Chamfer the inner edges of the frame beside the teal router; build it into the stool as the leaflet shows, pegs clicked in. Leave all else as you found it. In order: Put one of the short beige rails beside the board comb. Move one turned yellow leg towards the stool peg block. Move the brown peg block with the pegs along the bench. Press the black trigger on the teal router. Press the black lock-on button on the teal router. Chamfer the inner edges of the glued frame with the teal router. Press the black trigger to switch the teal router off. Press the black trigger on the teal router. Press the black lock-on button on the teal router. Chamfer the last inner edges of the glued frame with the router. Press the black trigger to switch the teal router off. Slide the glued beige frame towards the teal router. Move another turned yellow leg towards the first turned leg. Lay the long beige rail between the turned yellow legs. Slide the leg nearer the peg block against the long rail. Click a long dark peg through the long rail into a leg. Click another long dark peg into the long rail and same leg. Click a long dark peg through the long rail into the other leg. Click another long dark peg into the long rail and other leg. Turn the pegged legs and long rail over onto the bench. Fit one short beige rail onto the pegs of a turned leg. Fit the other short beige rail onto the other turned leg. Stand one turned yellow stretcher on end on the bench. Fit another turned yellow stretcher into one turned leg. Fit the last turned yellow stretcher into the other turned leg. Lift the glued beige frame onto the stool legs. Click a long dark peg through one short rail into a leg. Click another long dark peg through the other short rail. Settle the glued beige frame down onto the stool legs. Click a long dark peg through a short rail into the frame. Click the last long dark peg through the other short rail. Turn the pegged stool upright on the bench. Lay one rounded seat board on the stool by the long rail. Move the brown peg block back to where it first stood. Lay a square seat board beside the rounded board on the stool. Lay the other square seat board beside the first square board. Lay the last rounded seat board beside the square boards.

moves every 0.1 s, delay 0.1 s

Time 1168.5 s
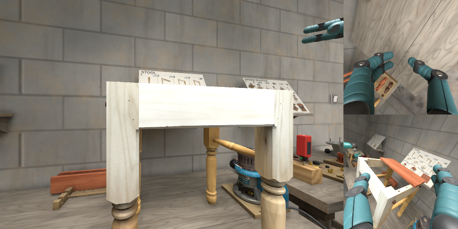C500 R583454314416492554552460576126t500425646i512574647m488574646e604524262 L346550315491593535565532431030t500524646i512477646m488477646e367507221 E499500

L492534497481488491500
L495528498483490493500
L497520499487493495500
L498511499493496497500
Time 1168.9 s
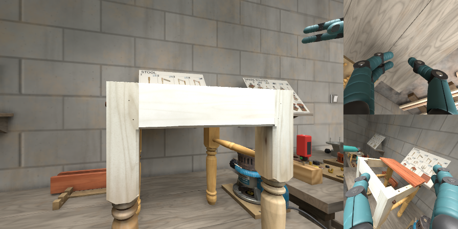C500 R583454314416492554552460576126t500425646i512574647m488574646e604524261 L343564313501600508579504438030t500524646i512477646m488477646e373507239 E499500

hold
hold
hold
hold
